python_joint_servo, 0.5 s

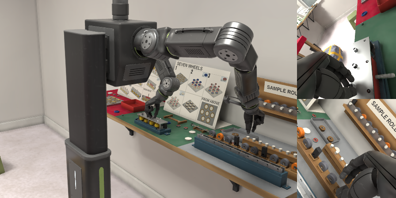R joints -18 101 -22 119 43 -17 47, 401 -380 151, 0 0 -100, 96 29 0, 16, tips 12 25 104, 20 54 105, 5 54 106, -8 33 55, -18 33 50. L joints 91 17 -139 105 96 -75 -155, 344 174 71, 0 0 -100, 53 -85 0, 7, tips 13 -28 105, 20 -49 105, 5 -47 105, -8 -34 48, -18 -34 43. Torso joints 825. Base. Camera -706 -1219 640, 57 78 -27, 81 -59 1
right.servo_j([-0.322, 1.759, -0.378, 2.078, 0.745, -0.297, 0.824])
right.gripper.move(0.016)
right.move_thumb(0.012, 0.025, 0.104)
right.move_index(0.020, 0.054, 0.105)
right.move_middle(0.005, 0.054, 0.106)
right.move_ring(-0.008, 0.033, 0.055)
right.move_little(-0.018, 0.033, 0.050)
left.servo_j([1.585, 0.294, -2.430, 1.828, 1.682, -1.310, -2.708])
left.gripper.move(0.007)
left.move_thumb(0.013, -0.028, 0.105)
left.move_index(0.020, -0.049, 0.105)
left.move_middle(0.005, -0.047, 0.105)
left.move_ring(-0.008, -0.034, 0.048)
left.move_little(-0.018, -0.034, 0.043)
torso.move(0.825)
base.move(0.000, 0.000, 0.000)

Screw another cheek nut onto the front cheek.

right.servo_j([-0.312, 1.768, -0.388, 2.082, 0.745, -0.294, 0.831])
left.servo_j([1.550, 0.582, -2.312, 1.723, 2.103, -1.130, -2.235])
left.gripper.move(0.018)
left.move_thumb(0.013, -0.024, 0.104)
left.move_index(0.020, -0.054, 0.105)
left.move_middle(0.005, -0.055, 0.105)
left.move_ring(-0.008, -0.033, 0.054)
left.move_little(-0.017, -0.033, 0.047)
torso.move(0.823)
